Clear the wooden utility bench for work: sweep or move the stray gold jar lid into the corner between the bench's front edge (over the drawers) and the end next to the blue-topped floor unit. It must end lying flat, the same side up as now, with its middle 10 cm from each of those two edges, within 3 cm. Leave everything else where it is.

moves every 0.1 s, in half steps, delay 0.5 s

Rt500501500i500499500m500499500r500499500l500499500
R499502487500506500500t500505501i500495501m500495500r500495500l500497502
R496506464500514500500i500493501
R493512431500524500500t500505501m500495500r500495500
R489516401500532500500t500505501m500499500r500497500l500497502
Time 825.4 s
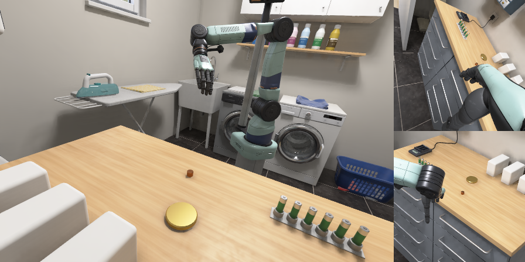C522 R514533457500600500528500404096t515488623i521606624m504606625r487607622l472604602e595463499

R488520380500536500500t500510502i500496501m500498500
R488520370500540500500t500503500i500499500m500499500r500499500
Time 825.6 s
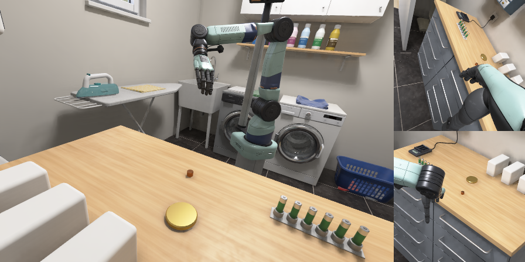C522 R514533457500600500528500404096t515489623i521604625m504606625r487606622l472603603e595463499

R487520364500540502500t500498499i500501500m500498500
R488520362498540502500
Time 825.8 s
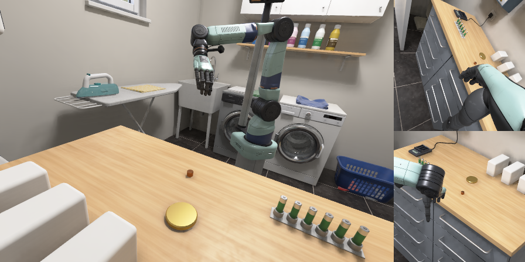C522 R514533454500600500524500403093t515493624i521599625m504602625r488602622l472602604e595463499

R486522362498540502500
R488522362498540502500
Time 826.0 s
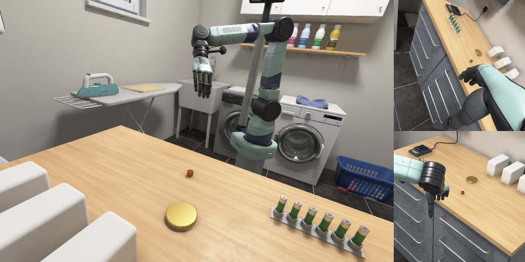C522 R513534446500600500515500401088t515496625i521598625m504601625r488600622l472600605e595463498

R488522362500540502500
R488522362500540502500
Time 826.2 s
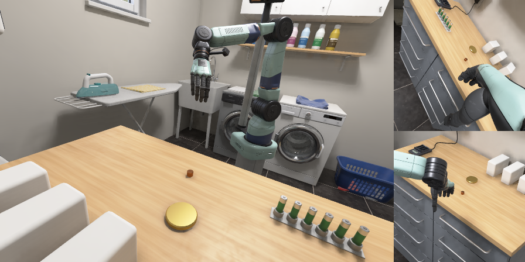C522 R512536436501600501504501400083t515499625i521596626m504600625r488599622l472599605e593463497

R486522362500540502500
R486522362498540502500
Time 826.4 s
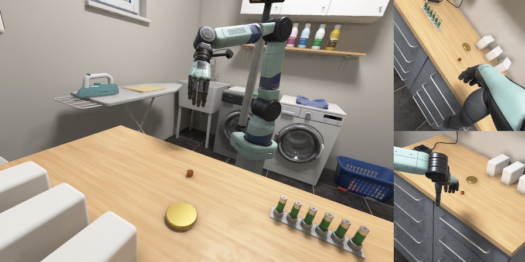C522 R510538424501600501492501400087t515496624i521598626m504599625r488599622l472599605e591463495

R486522360498540502500
R486522362498540502500
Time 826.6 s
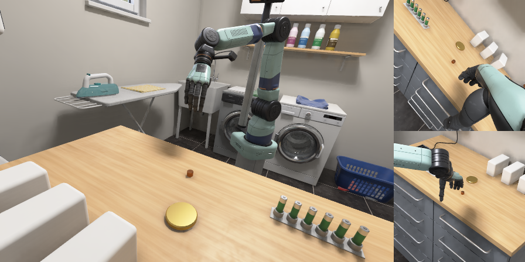C522 R510539416501600500484501401087t515496624i521598626m504599625r488599622l472599605e589464492

R486522360500540502500
R486522362500540502500
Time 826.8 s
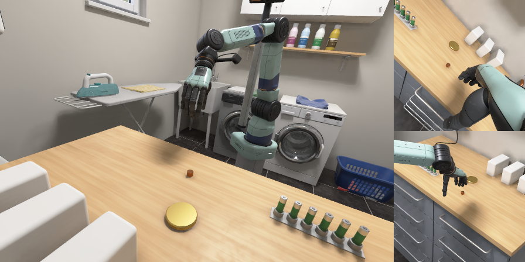C522 R508542402501600501470501405088t515496624i521598626m504599625r488599622l472599605e586465488

R486522362500540502500
R486522362500540502500
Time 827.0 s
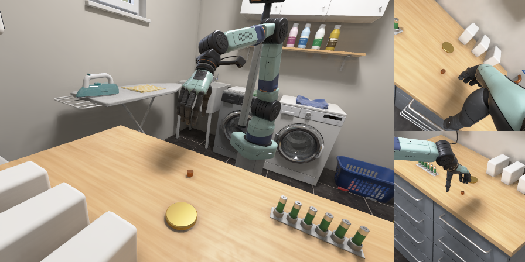C522 R507543391501600500460501409088t515496624i521598626m504599625r488599622l472599605e583467482

R488524362500540502500
R486526362500540502500
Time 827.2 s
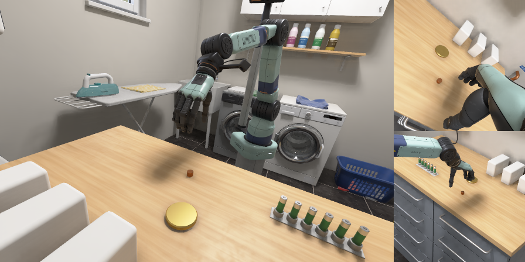C522 R506545380501600500450501414088t515496624i521598626m504599625r488599622l472599605e580469475

R488534368500538502500
R487546376500538502500
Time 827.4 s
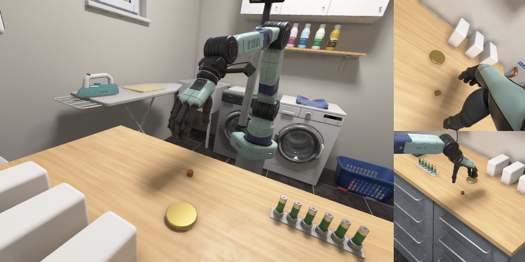C522 R505547371501600500442501418088t515496624i521598626m504599625r488599622l472599605e579473465

R490560397500536502500
R492572425500534502500
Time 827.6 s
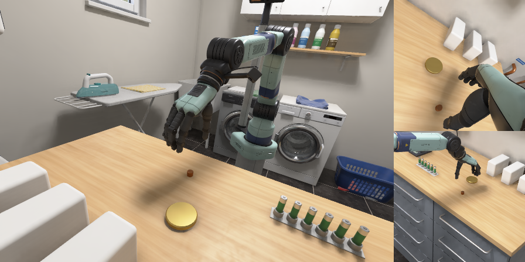C522 R503549357501600500431501427088t515496624i521598626m504599625r488599622l472599605e579478455

R498570454500526500500
R499560477
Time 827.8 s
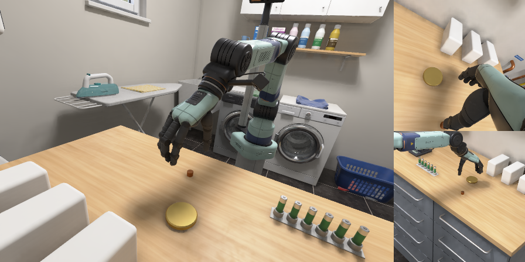C522 R502550349501600500425501433088t515496624i521598626m504599625r488599622l472599605e579485444

R498540491
hold
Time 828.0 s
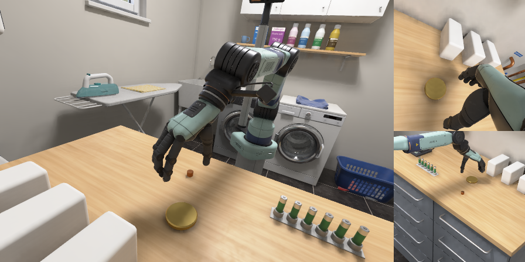C522 R501553338500600500419501442088t515496624i521598626m504599625r488599622l472599605e578495434

R500508500
hold
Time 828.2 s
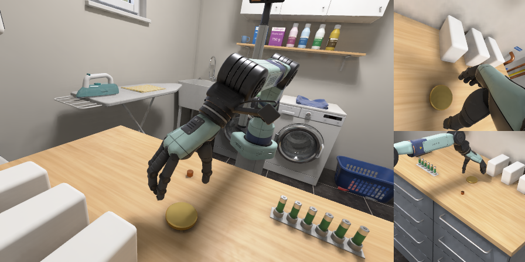C522 R500561329500600500412500452088t515496624i521598626m504599625r488599622l472599605e576505426

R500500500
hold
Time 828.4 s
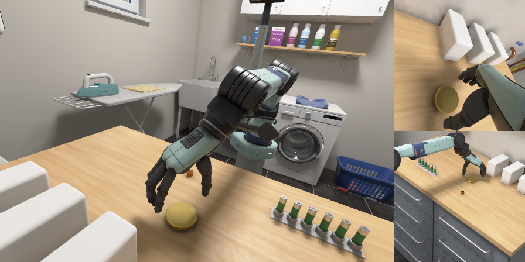C522 R500565328500600500410500456088t515496624i521598626m504599625r488599622l472599605e576510423

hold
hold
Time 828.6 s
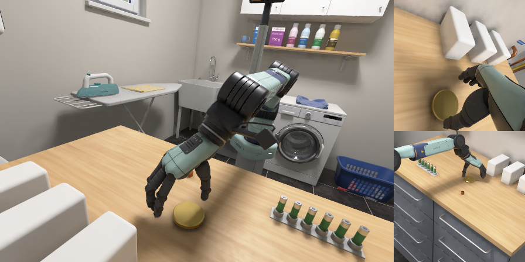C522 R500567328500600500410500456088t515496624i521598626m504599625r488599622l472599605e576511422

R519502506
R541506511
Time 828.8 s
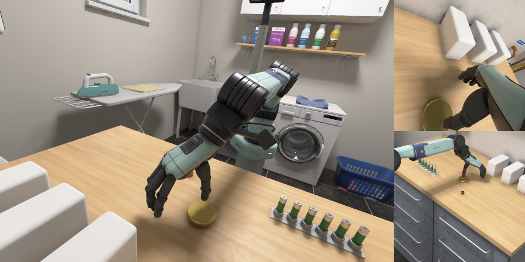C522 R500567328500600500410500456088t515496624i521598626m504599625r488599622l472599605e576511422

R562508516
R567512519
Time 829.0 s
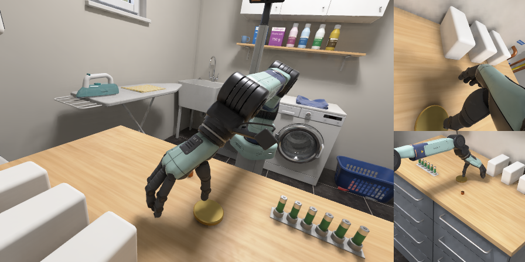C522 R500567328500600500410500456088t515496624i521598626m504599625r488599622l472599605e576511422

R560510517
R548508513
R529504508
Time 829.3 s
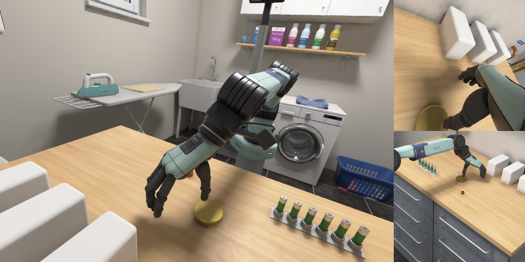C522 R500567328500600500410500456088t515496624i521598626m504599625r488599622l472599605e576511423

hold
hold
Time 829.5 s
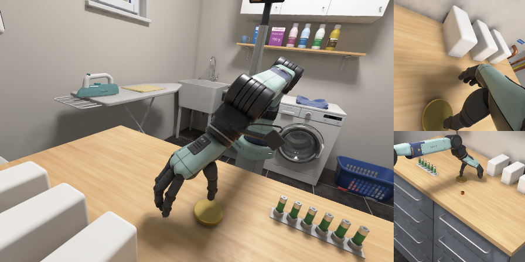C522 R505568329500600500410500456088t515496624i521598626m504599625r488599622l472599605e581507424

hold
hold
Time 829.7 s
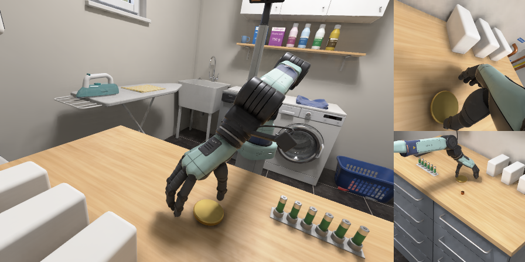C522 R511569330500600500410500456088t515496624i521598626m504599625r488599622l472599605e585503425

R500502498
R500506498
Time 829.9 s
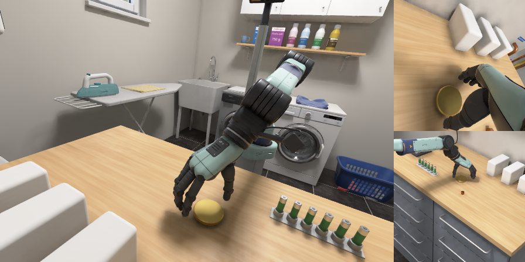C522 R514569331500600500410500456088t515496624i521598626m504599625r488599622l472599605e588501426

R500508498
R500510498
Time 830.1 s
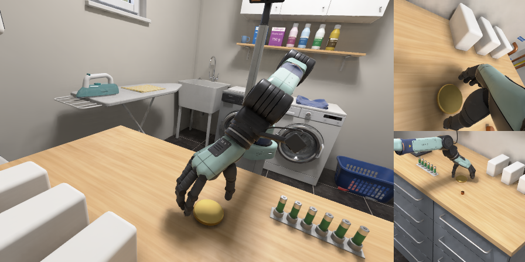C522 R514569331500600500410500456088t515496624i521598626m504599625r488599622l472599605e589500426

R503510497
R503512497
R502512498
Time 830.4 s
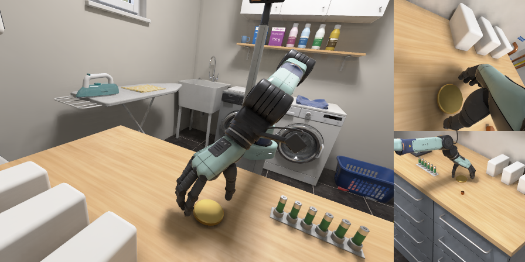C522 R514569331500600500410500456088t515496624i521598626m504599625r488599622l472599605e588501426

R500514500
R500514500
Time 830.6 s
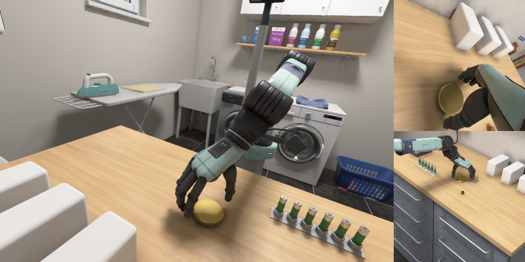C522 R514570331500600500410500456088t515496624i521598626m504599625r488599622l472599605e588501426

R500516500
R500516500
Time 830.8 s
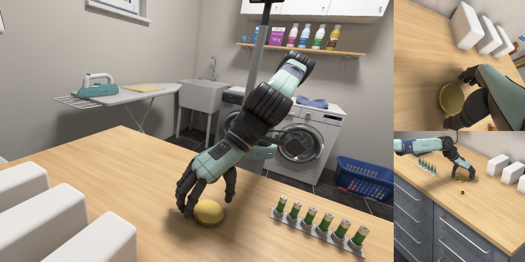C522 R514571331500600500410500456088t515496624i521598626m504599625r488599622l472599605e588501425

R500516500
R500500500
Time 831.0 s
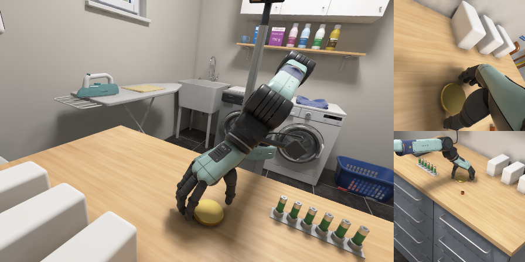C522 R515572331500600500410500456088t515496624i521598626m504599625r488599622l472599605e589502425

hold
hold
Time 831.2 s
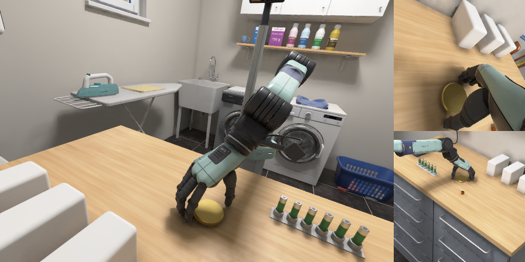C522 R515573331500600500410500456088t515496624i521598626m504599625r488599622l472599605e589502425

hold
hold
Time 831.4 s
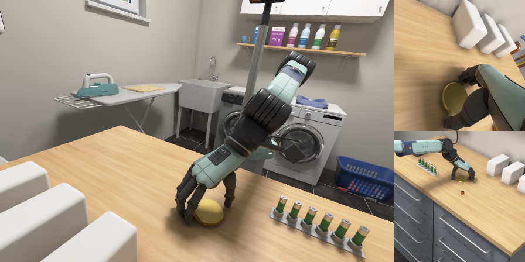C522 R515574331500600500410500456087t515496624i521598626m504598625r488599622l472599605e589502425

hold
Rt500512500i500490499m500489500r500489500l501493503
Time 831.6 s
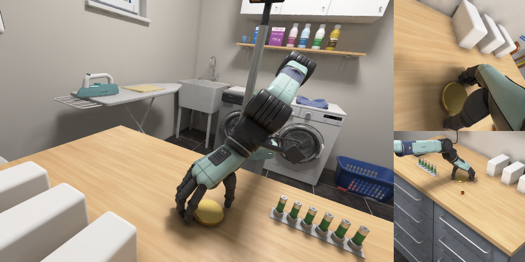C522 R515574331499600500410499456087t515496624i521598626m504598625r488599622l472599605e589502425

Rt500513500i500489500m500488500r500488500l501492503
Rt500512500i500490500m500488500r500488500l501492503
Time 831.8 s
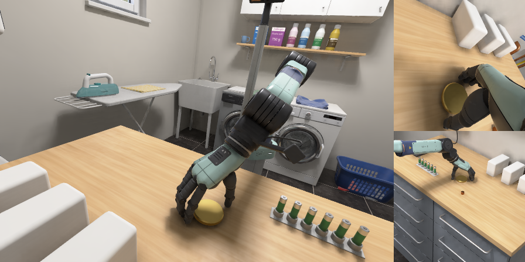C522 R515574331500600500410500456087t515496624i521598626m504598625r488599622l472599605e589502425

Rt500504500i500498500m500499500l500493502
R500500500t500513500i500493500m500496500r500496500l500494501
Rt501524497i500487499m500494499r500497500l500495500
Rt502530495i499483499m500491499
